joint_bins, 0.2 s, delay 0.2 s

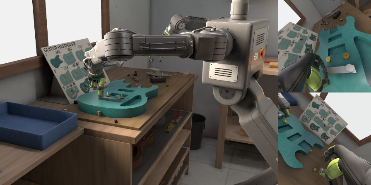R joints 89 56 -81 119 66 -71 49, 482 -176 185, 0 1 -100, 96 29 0, 27, tips 15 26 124, 24 68 125, 6 68 125, -10 40 66, -21 39 60. L joints 94 52 -110 89 110 -38 -27, 538 216 69, 0 0 -100, -59 81 0, 6, tips 18 -32 106, 19 -61 108, 7 -45 62, -10 -43 56, -22 -41 51. Torso joints 366. Base. Camera -333 1240 496, 52 -80 -29, -84 -55 1

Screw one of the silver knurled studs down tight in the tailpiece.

128 128 128 128 128 128 128 73 128 128 128 128 128 128 128 128 128 128 128 128 128 128 128 119 101 147 79 148 64 37 0 128 128 128 128 128 128 128 128 128 128 128 128 128 128 128 128 128 128 128
